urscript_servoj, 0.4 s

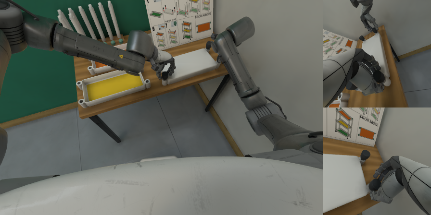R joints 28 30 -13 100 10 -94 47, 679 -382 74, -1 -1 -100, 88 -47 -1, 39, tips 14 23 134, 26 78 135, 6 78 135, -10 43 71. L joints 86 36 -103 109 46 -34 58, 583 -69 73, -2 1 -100, -53 85 1, 39, tips 14 -23 134, 26 -79 136, 7 -78 135, -11 -43 71. Torso joints 531. Base. Head -6 61. Camera 121 -6 591, 47 -5 -88, -10 -100 0
servoj([0.4861, 0.5290, -0.2217, 1.7522, 0.1729, -1.6438, 0.8127]) # right
rq_move(159) # right
set_thumb([0.014, 0.023, 0.134]) # right
set_index([0.026, 0.078, 0.135]) # right
set_middle([0.006, 0.078, 0.135]) # right
set_ring([-0.010, 0.043, 0.071]) # right
servoj([1.5002, 0.6342, -1.7985, 1.9046, 0.8011, -0.5939, 1.0199]) # left
rq_move(159) # left
set_thumb([0.014, -0.023, 0.134]) # left
set_index([0.026, -0.079, 0.136]) # left
set_middle([0.007, -0.078, 0.135]) # left
set_ring([-0.011, -0.043, 0.071]) # left
set_torso([0.531])
set_base([0.000, 0.000, 0.0000])
set_head([-0.0988, 1.0695])

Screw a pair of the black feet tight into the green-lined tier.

servoj([0.4751, 0.7520, -0.1766, 1.7234, 0.8906, -1.3595, -0.0139]) # right
servoj([1.3749, 0.4808, -1.6306, 1.9519, 0.6366, -1.3899, 1.8557]) # left
rq_move(160) # left
set_index([0.026, -0.078, 0.136]) # left
set_middle([0.007, -0.077, 0.135]) # left
set_torso([0.529])
set_base([0.000, 0.000, 0.0003])
